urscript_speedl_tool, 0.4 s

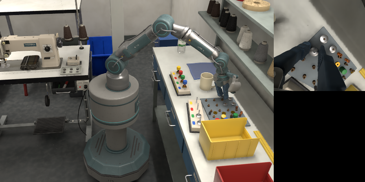R 532 983 1391, 26 97 -2, 56 -16 -81, 27. Camera 1025, 0 56 83, 100 0 0

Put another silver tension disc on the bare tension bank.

speedl(in_tool([-0.126, 0.018, -0.103, 0.05, 0.04, -0.25]), a=5)
rq_move(190)
